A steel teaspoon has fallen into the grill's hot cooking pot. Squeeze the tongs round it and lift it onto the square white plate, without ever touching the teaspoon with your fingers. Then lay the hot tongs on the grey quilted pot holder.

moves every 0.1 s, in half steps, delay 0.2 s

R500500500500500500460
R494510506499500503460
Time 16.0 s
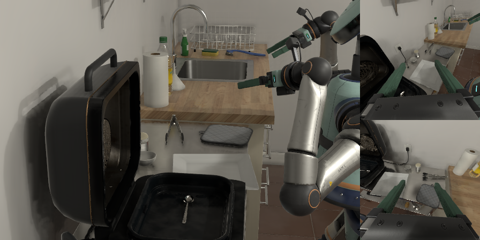C519 R582600708413549493495506600080e647634741 L549593586452536580587507549080e566634506

R484526514497498505460
R468546525497496509460
R453564537497496511460
R444574542496496512463
R441578543497496511500
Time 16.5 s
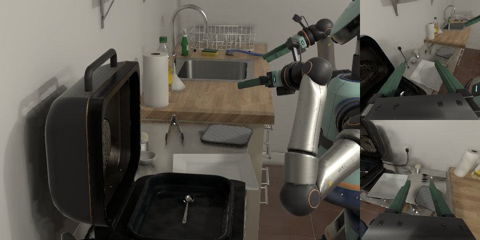C519 R577607712411544490493507599047e648644738 L549593586452536580587507549080e566634506

R437578544498498507500
R434576543
R432574542
R427572541501502497500
R425572540502502493500
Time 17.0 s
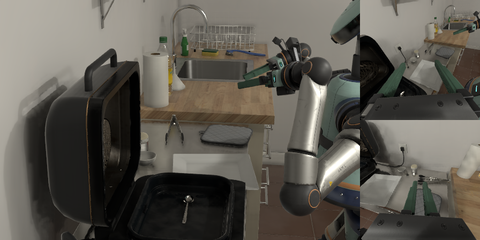C519 R560627723408538486489509599014e651665725 L549593586452536580587507549080e566634506

R423568540503504489500
R420566539504506486500
R416564539505508484500
R415560537506510479500
R413556537506510475500
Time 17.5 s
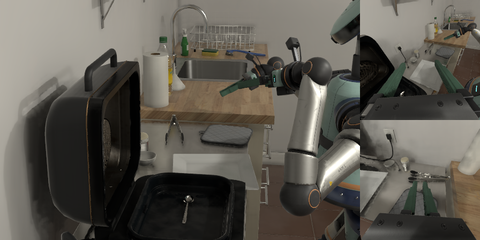C519 R539646733412546489493509599014e647664727 L549593586452536580587507549080e566634506

R419550535508512472500
R429544534508512474500
R437536533507512477500e411484500
R447528526506510479500e413500487
R459520516505508484500
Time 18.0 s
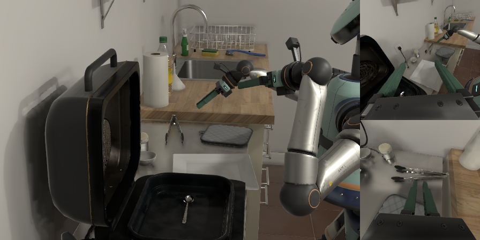C519 R517661742425566500502503600014e630649737 L549593586452536580587507549080e566634506

R478508511503506491500
hold
hold
hold
hold
R500500500
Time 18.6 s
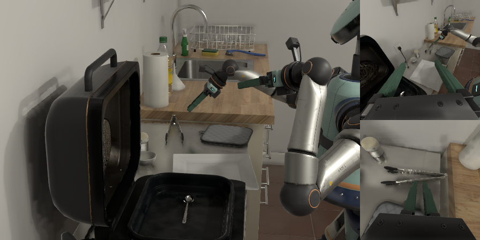C519 R509664744432573505507500600014e616649734 L549593586452536580587507549080e566634506

R492504501
R475512502
R454522501
R434534503
R423540502
R421544503
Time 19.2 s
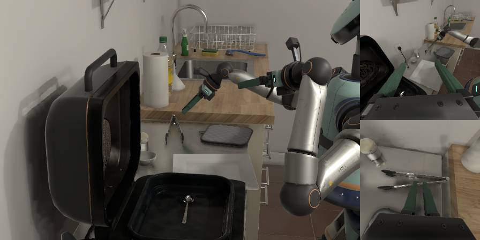C519 R502668745432573505507500600014e611650732 L549593586452536580587507549080e566634506

R434544503
R448544503
R463542502502500499500
R475538502
R494526502500498500500
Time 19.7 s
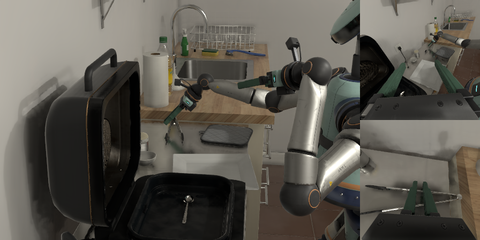C519 R485678745432573505507500600014e594649723 L549593586452536580587507549080e566634506

R517512501500492500500
R538502500500488500500
R550502498500484500500
R553502495500480500500
R555502494498478501500e549514522
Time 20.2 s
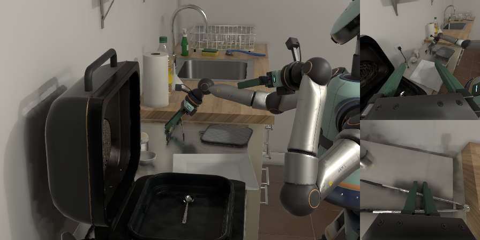C519 R488684745432573501501500600014e594651723 L549593586452536580587507549080e566634506

R555502494497476499500
R556502498499474498500
R556502503500474500500
R555502507500476500500
R551500508499478498500
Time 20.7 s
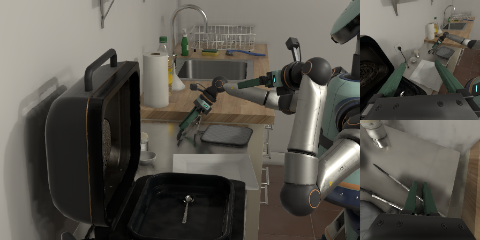C519 R503684745433573486479500598014e608653729 L549593586452536580587507549080e566635506

R545500508499480498500
R529490505499482498500
R516472503501484497500
R510456505501480497540
R513450508501472496540
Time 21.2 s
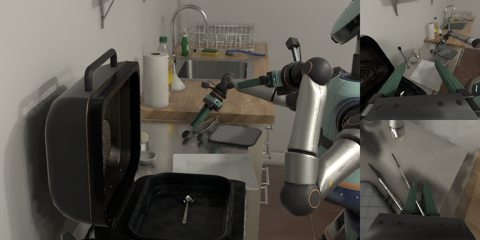C519 R514682746437573473461500592014e616651733 L549593586452536580587507549080e566635506

R516456509501468496540
R520466510503464495534
R520476510503466495500
R518480511501470497500
R515486508501478497500
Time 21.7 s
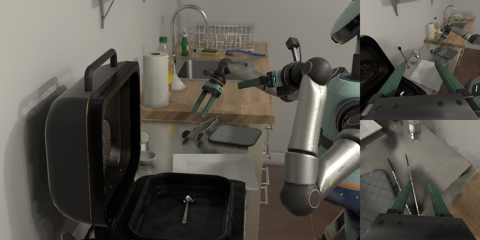C519 R518671749449576459437500577050e608642734 L549593586452536580587507549080e566634506

R507492502
hold
R500500500500500500500
hold
hold
R508508493503488497494
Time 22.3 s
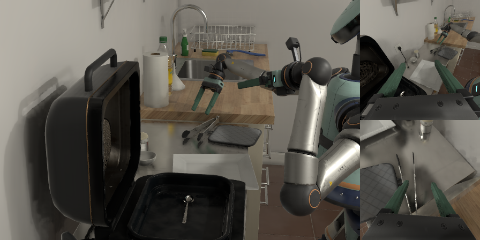C519 R521668750456577453427500568062e601636734 L549593586452536580587507549080e566634506

R519516487506476494500
R524524484510470492500
R525530481510470492500
R518540485506478494500
R508548493503488497500
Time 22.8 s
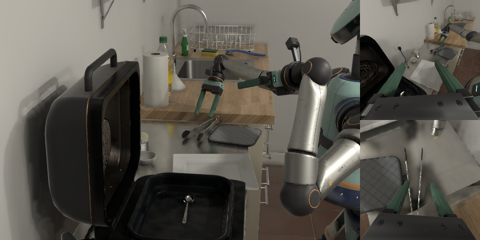C519 R524672747468581451416499555056e599635733 L549593586452536580587507549080e566634506

R503548497
R501538497
R499520498
R500508500
hold
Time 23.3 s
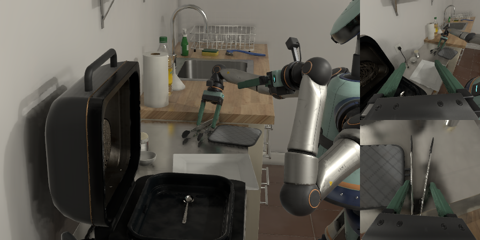C519 R526683745473583450412500548056e599638731 L549593586452536580587507549080e566634506

R500500500500500500470
hold
hold
hold
hold
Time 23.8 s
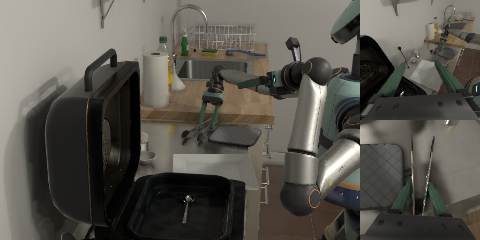C519 R526684745473583451412500548040e599639731 L549593586452536580587507549080e566634506

R500500500500500500497
hold
hold
R500496500
R500482500
R500462500
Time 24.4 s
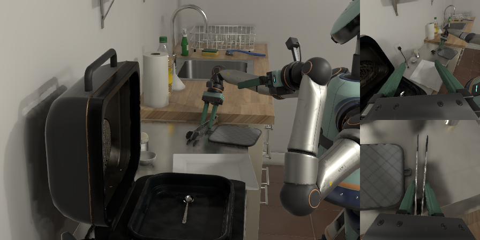C519 R526684745473583451412500548025e599639731 L549593586452536580587507549080e566634506

R500444500
R500434500
R498430501
R500432500
R500444500
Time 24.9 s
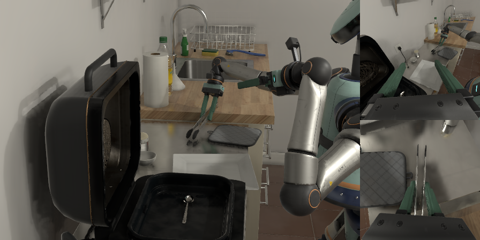C519 R526673745473583451412500548025e599635733 L549593586452536580587507549080e566634506

R500456500
R499476498
R500492500
hold
hold
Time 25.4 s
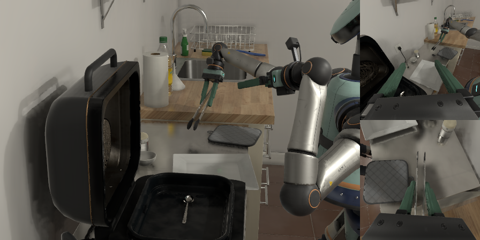C519 R526660745473583451412500548025e597629733 L549593586452536580587507549080e566634506

R497490480
R495478460500498500500
R492466437502496499500e515510506
R489456417501494502500e518500511
R490454406500494500500e513492508
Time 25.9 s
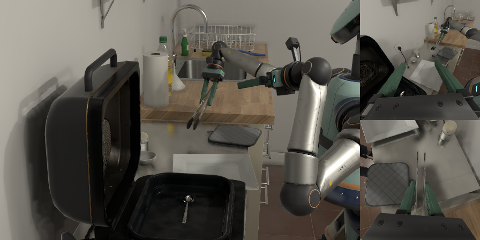C519 R526658741474583451412500547025e598630733 L549593586452536580587507549080e566634506

R491454402498494501500e501490504
R488460401498492501500e491492497
R487464399498492501500e482494491
R487470397500492500500
R488474394500492500500
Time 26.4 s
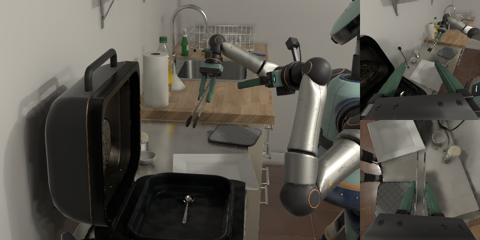C519 R524647719476583450410500543025e600629734 L549593586452536580587507549080e566634506

R488480394500494500500
R488482394498494501500
R488484394498492501500
R487484392500492500500
R487486392500492500500
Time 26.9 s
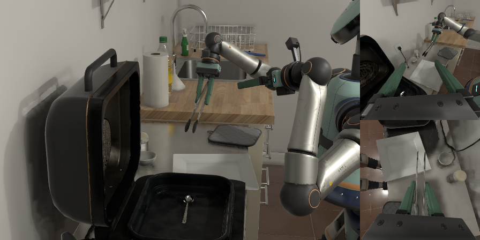C519 R520640688480584449407500536025e591629729 L549593586452536580587507549080e566634506

R489486396500492500500
R490486394500492500500
R488484394500494500500
R488486394498494501500
R489488396500492500500
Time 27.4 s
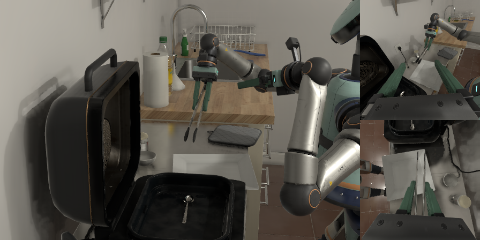C519 R517636659485584449404500529025e578627717 L549593586452536580587507549080e566634506

R487494399502492499500
R487498397503492501500
R485504399504494501500
R486508401504494501500
R483514404506494500500
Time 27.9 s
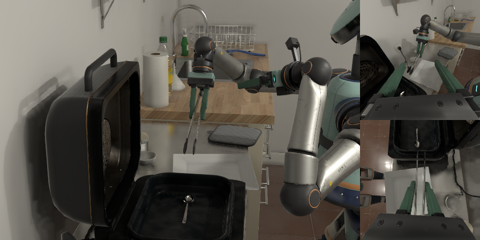C519 R514634631489585449402500522025e567622699 L549593586452536580587507549080e566634506

R482522409508494499500
R483526411510494499500
R482528415510494499500
R485524431508496499500
R491516453504498501500
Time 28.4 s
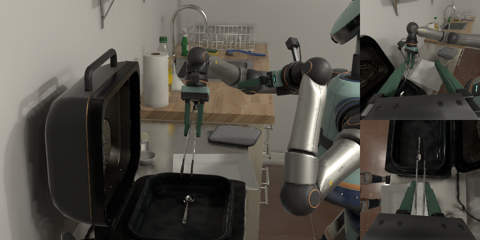C519 R510639605493589455401500516025e561616676 L549593586452536580587507549080e566634506

R494506477
hold
hold
R500500500500500500500
hold
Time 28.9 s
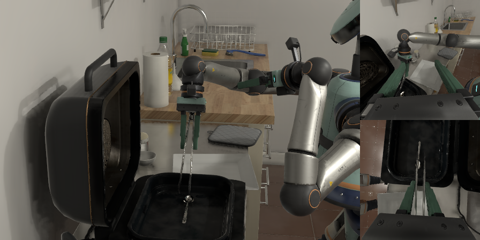C519 R508643593494591459401500514025e562613662 L549593586452536580587507549080e566634506

hold
R508510493500502500500
R516522486500504500500
R517532488500504500500
R510534492
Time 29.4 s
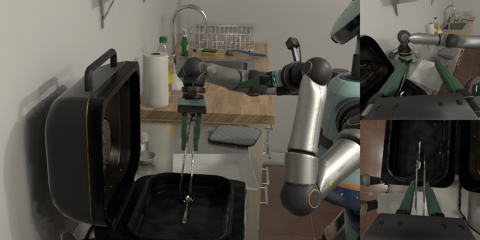C519 R509645592494591459401500515025e561614663 L549593586452536580587507549080e566634506

R506530498498502501500e498530507
R502524499
R500514500
hold
hold
